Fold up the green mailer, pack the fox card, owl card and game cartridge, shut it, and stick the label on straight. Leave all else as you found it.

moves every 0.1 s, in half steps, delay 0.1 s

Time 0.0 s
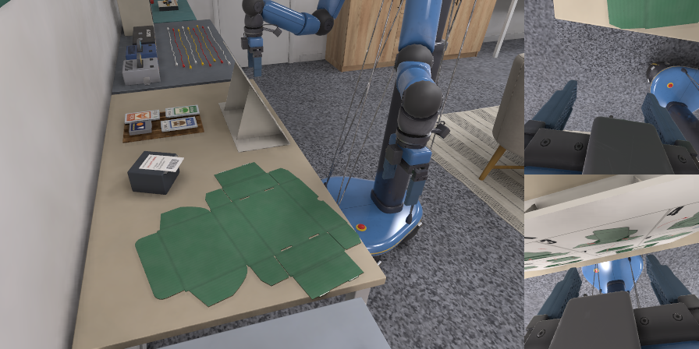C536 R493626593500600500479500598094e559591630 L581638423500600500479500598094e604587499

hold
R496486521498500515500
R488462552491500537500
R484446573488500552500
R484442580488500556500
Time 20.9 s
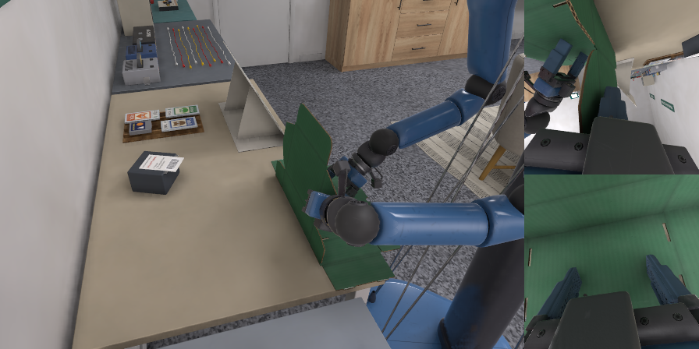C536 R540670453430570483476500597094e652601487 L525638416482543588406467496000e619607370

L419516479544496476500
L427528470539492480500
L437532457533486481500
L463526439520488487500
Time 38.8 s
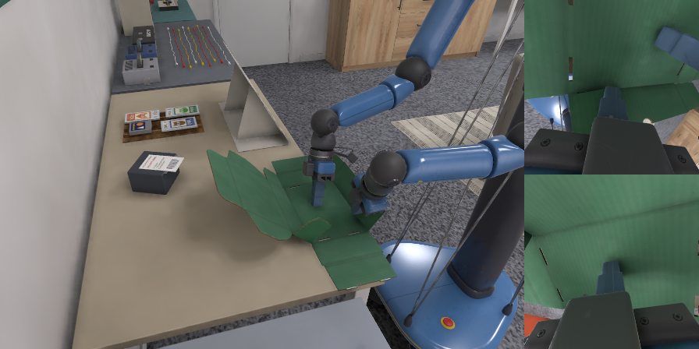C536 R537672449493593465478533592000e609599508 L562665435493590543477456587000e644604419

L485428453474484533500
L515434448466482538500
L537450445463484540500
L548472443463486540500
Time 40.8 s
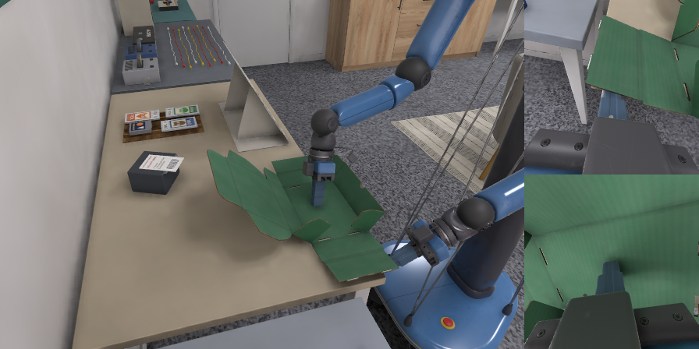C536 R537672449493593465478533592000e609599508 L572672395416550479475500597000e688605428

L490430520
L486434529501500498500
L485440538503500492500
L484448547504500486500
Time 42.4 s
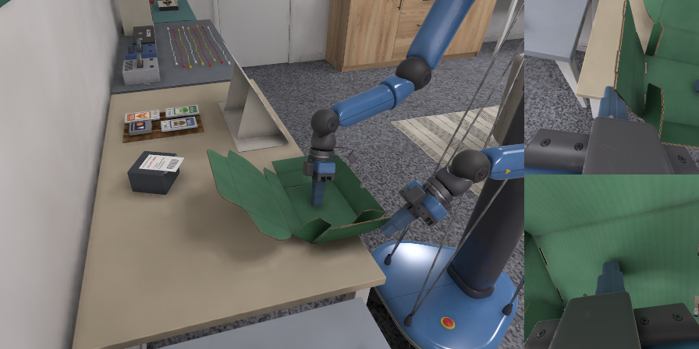C536 R537672449493593465478533592000e609599508 L570656401426564481475500597000e691605425

L508548469
L502518489
hold
hold
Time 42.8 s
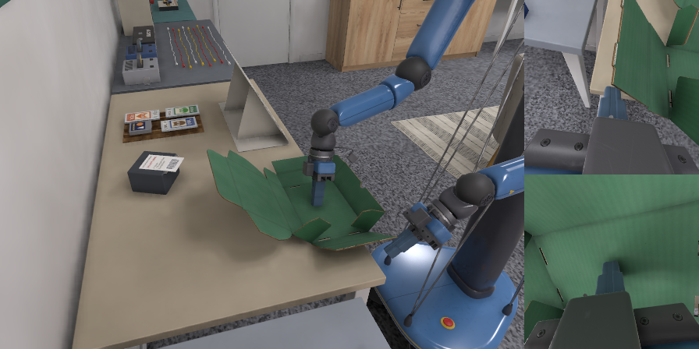C536 R537672449493593465478533592000e609599508 L571664396426564481475500597000e689605428

hold
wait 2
L500500500
hold
hold
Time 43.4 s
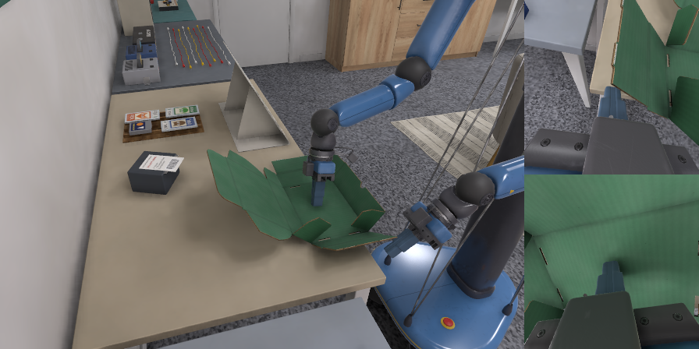C536 R537672449493593465478533592000e609599508 L571664396426564481475500597000e689605428

hold
R506484528503496499500 L535482515503500495500
R497446550502492504500 L565458532508502488500
R471440567500484522500 L544436542513502475500
R459462583501472536500 L507422549520504465500
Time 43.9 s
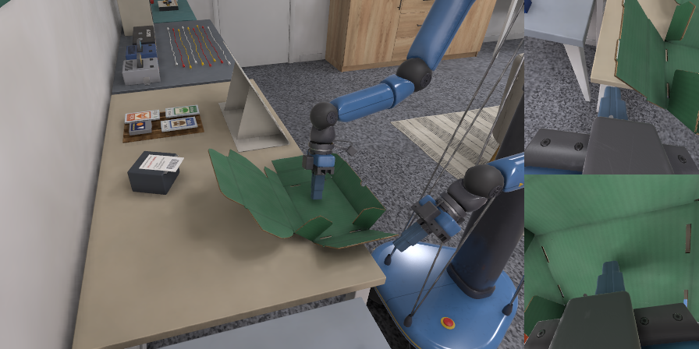C536 R536666454493593465475532591000e612601511 L578660399429568483475498597000e696603429

R449480591503464544500 L474424559525504461500
R441490593502462549500 L451438566527504458500
R435494594501460550500 L430464569524506466500
R434492593502462549500 L416488568521506475500
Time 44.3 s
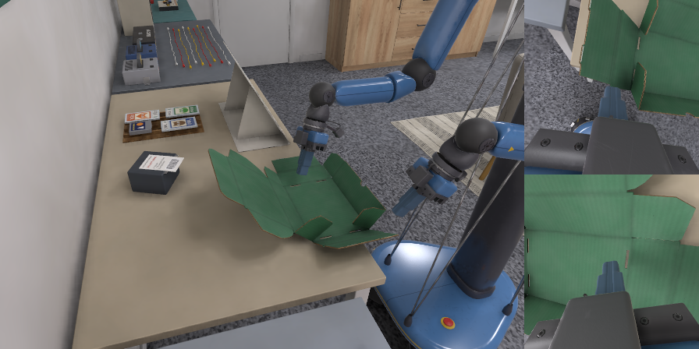C536 R526660474473588461445519582000e618604519 L575644412450587498476489596000e682607424

R428500580502468542500 L412500567518504479500
R415510562501476532500 L413504566517504480500
R407520538502486520500 L419514560517504485500
R409528516 L424524551516504486500
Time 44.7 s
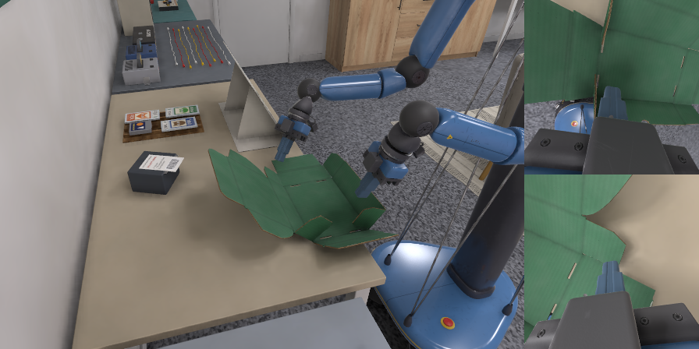C536 R509660491457577453424498565000e613602525 L557643426467594512476480595000e654606422

R429524504 L433542545515504488500
R465510499 L445568538513504491500
L457584534510502495500
L466584528509502496500
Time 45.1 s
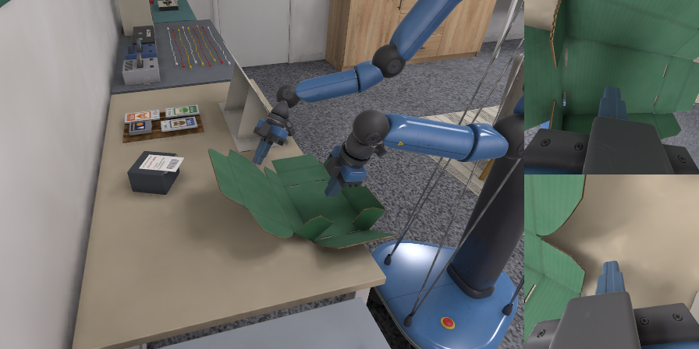C536 R494665494456576453423495564000e596594525 L541653437477595523477472593000e635601423

L477574518508502498500
L488556507
R501508484 L497542501
R503518454 L501538498
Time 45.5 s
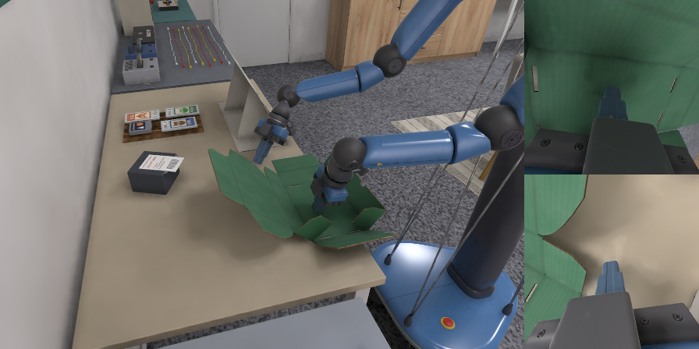C536 R495665494456576453423495564000e596595525 L536669442479594528477467592000e626597423

R515516448499500497500 L501530498
R535500468498504492500 L502528497
R545486489499508487500
R556484491497508482500
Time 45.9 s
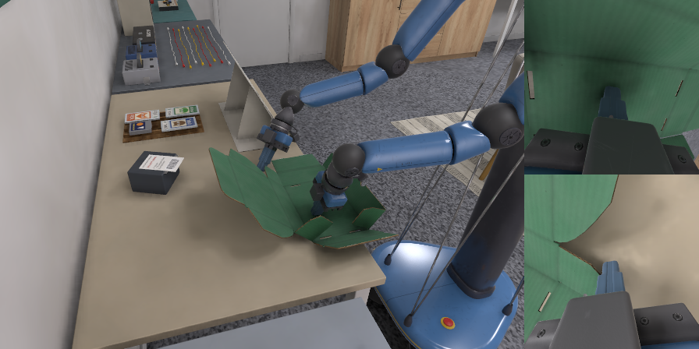C536 R498665486456577453424496565000e598595522 L536672442478593529477467591000e625596423

R559486486498510477500
R559488474499512476500
R550484463497516475500
R537476460496520469500
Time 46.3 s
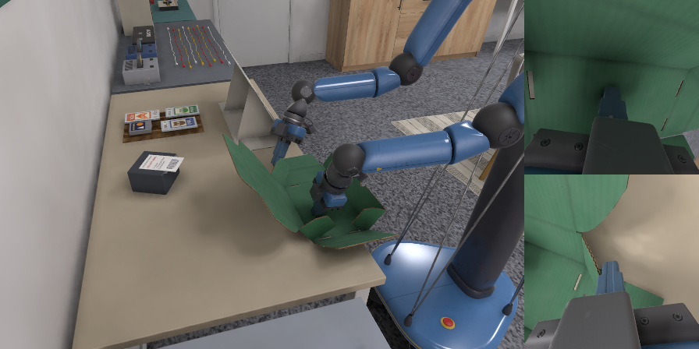C536 R510660484463582456430507571000e609601522 L536672442479593529477467591000e625596423

R525478457495524466500
R515484450495526466500
R511494443494524468500
R503506440492522471500
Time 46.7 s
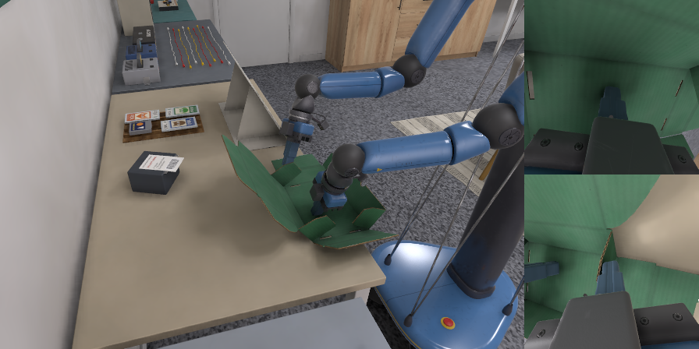C536 R518655474476588458448524582000e609600518 L536672442479593529477466591000e625596423

R497520441491522473500
R491532447490522475500
R487540454491518477500
R482548462494512484500
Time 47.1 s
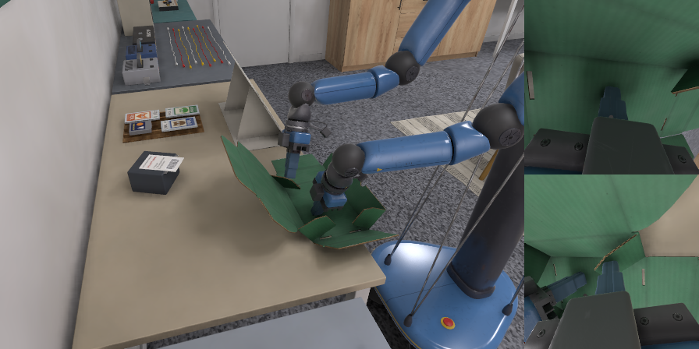C536 R518658462486589456469538587000e601596513 L536672442479593529477466591000e625596423

R482542472495508492500
R488522485
hold
R496504500
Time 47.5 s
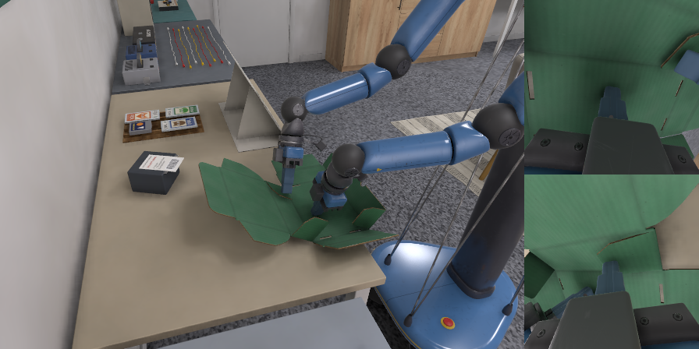C536 R516666456490588453478544587000e593590509 L536672442479593529477466591000e625596423

hold
R496504500501500498500
hold
hold
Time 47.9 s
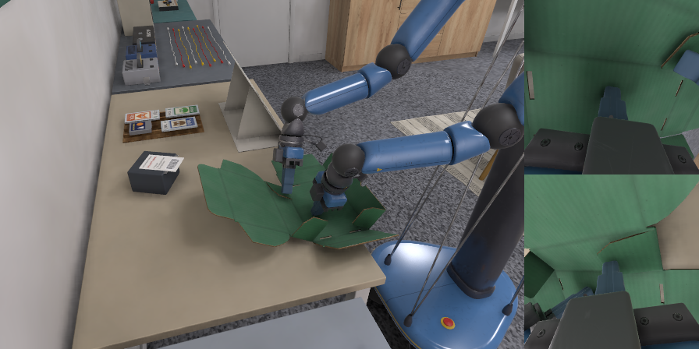C536 R516666456490588454478544587000e593590509 L536672442479593529477466591000e625596423

R511482516502500501500
R530458535505500503500
R544450547508500505500
R549448553508500505500
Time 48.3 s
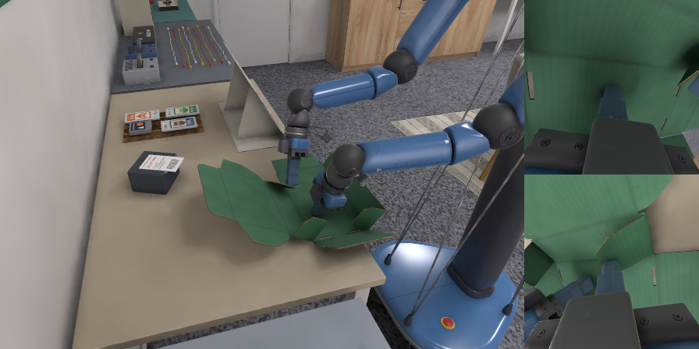C536 R521659461488589456477541589000e600595512 L536672442479593529477466591000e625596423

R557458563511498502500
R567472574514498500500
R571484581514498500500
R573490582513498499500
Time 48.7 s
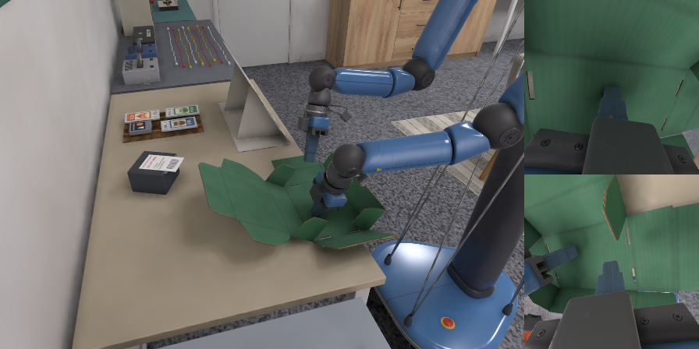C536 R535650476486592464476532592000e617603519 L536672442479593529477466591000e624596423

R576500577511500498500
R585516568508500498500
R589530562
R589536557
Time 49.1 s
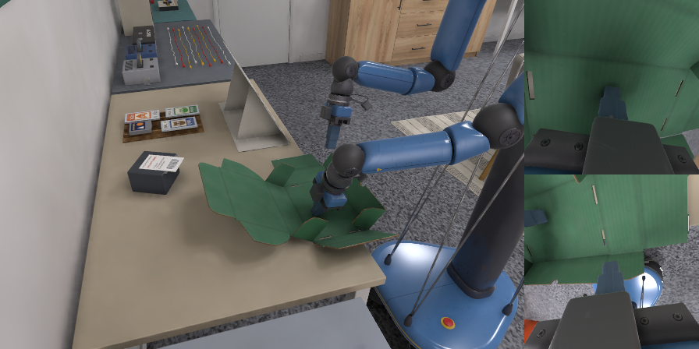C536 R554651492486594470475526593000e636607525 L536672442479593529477466591000e625596423

R562554537
R515580507
R472574492
R449534491
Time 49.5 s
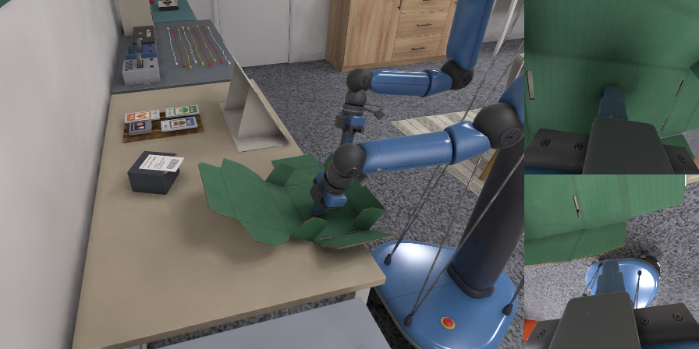C536 R564664498486594470475526593000e651607528 L536672442478593529477466591000e624596423

R439498492
R438484489
R440480483
R443478473
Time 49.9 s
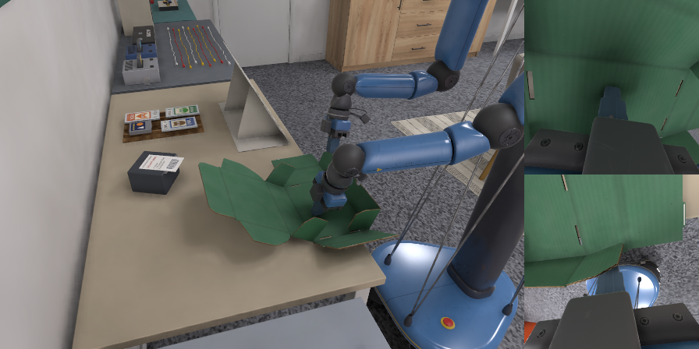C536 R552664496486594470475526593000e640608526 L536672442479593529477466591000e625596423

R454478464499500497500
R465476454498498496500
R480478447494498494500
R494482442490498489500
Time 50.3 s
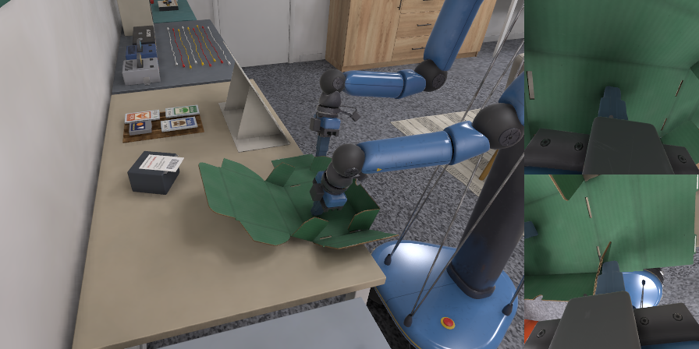C536 R544658488488594469475528593000e629606524 L536672442479593529477466591000e625596423

R504490441489498488500
R517502444488496485500
R523516448490494482500
R528528456492492479500
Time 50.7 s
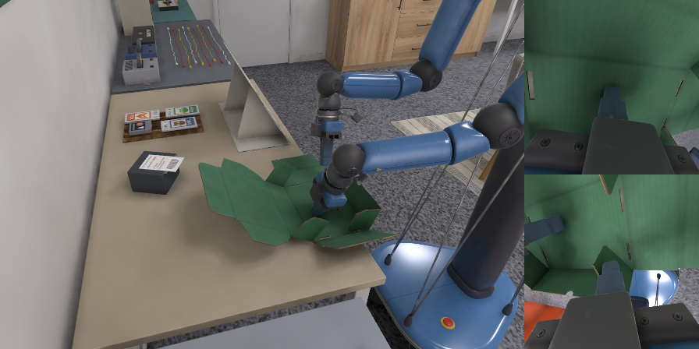C536 R547657475499592461476537590000e624605521 L536672442479593529477466591000e625596423

R533536464495492478500
R536540473498492480500
R530534483500494486500
R512518493
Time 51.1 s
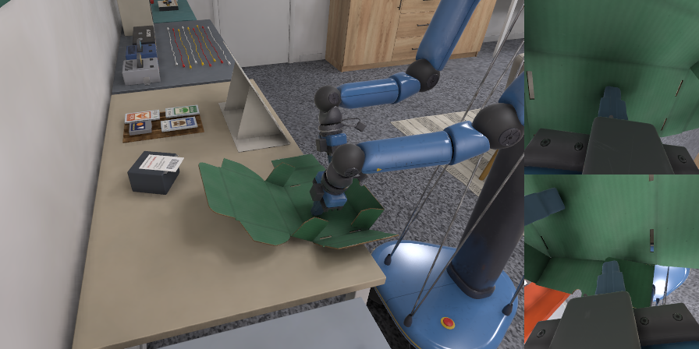C536 R555664468515590459477543587000e621604519 L536672442479593529477466591000e625596423

hold
hold
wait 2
R492504497
R491506499
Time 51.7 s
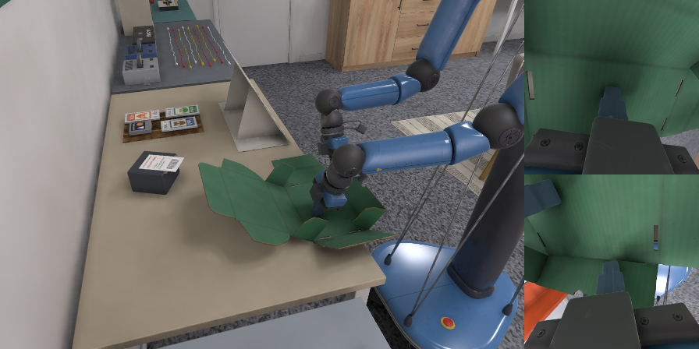C536 R556665468516590459477544587000e621604519 L536672442479593529477466591000e625596423

hold
hold
hold
hold
R491496499501500503500
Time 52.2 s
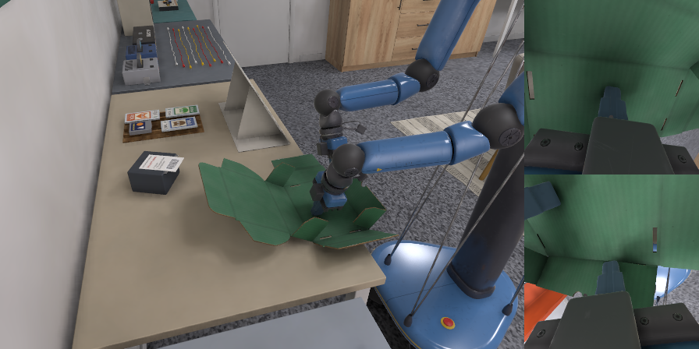C536 R555665468516590459477544587000e620604519 L536672442479593529477466591000e625596423

R470466507501508517500
R452436519505514534500
R465432540509516546500
R489444557511516550500
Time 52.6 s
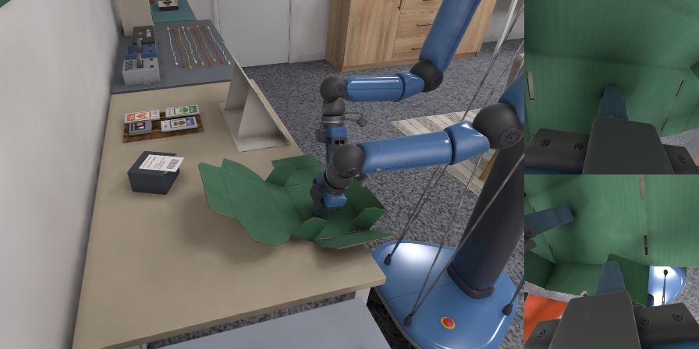C536 R549655471496592461476537590000e624605520 L536672442479593529477466591000e625596423

R506464568512514552500
R510486573510512554500
R508514576508510555500
R504536576506508554500
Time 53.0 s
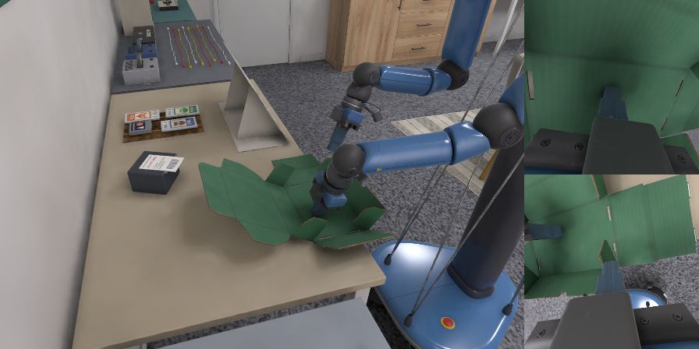C536 R551649487456585470474519595000e648607529 L536672442479593529477466591000e624596423

R503550573505506555500
R504556569504506553500
R501554555505504541500
R495550537503502528500
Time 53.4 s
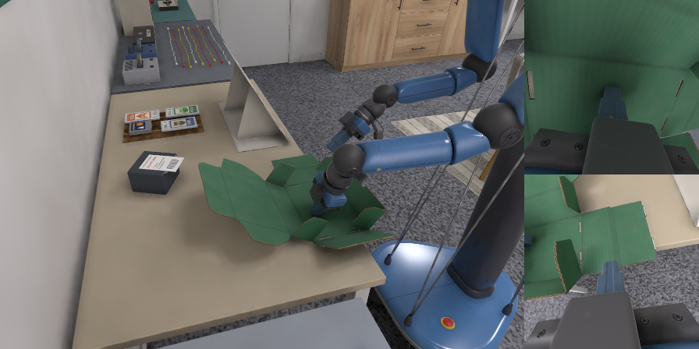C536 R553659502426563475473506596000e670603533 L536672442479593529477466591000e625596423

R493548526502502520500
R492548523501504517500
R488550519
R486552510
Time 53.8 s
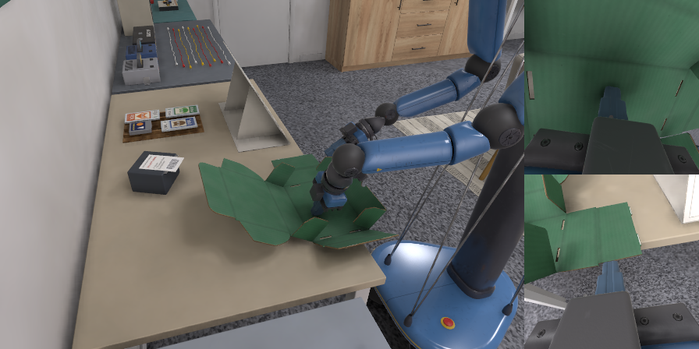C536 R552669508417550478474501597000e672603531 L536672442479593529477466591000e625596423

R483552504502500501500
R477544499
R463526495
R456504491
